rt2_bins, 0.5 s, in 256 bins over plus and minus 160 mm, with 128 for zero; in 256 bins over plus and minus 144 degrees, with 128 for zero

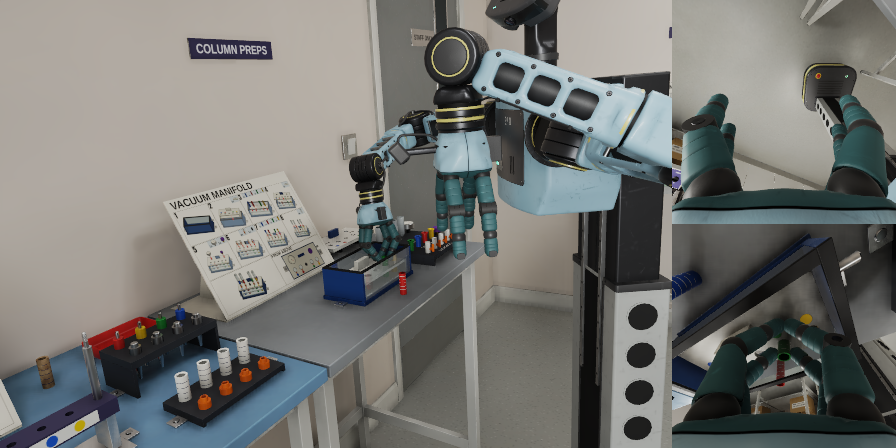R 390 -156 63, -8 15 -99, -90 -44 1, 0, tips 19 -6 131, 19 7 131, -19 14 131, -19 -14 131. L 291 418 265, 0 0 -100, 0 -100 0, 112, tips 19 66 131, 19 -66 131, -19 -66 131, -19 66 131. Base. Camera 416 1080 451, 6 -97 -23, -99 -4 -9

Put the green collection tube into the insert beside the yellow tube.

0 128 128 129 128 128 128 207 128 117 128 128 140 129 128 136 129 128 121 129 128 128 128 128 128 128 0 128 128 128 128 128 128 128 128 128 128 128 128 128 128 128
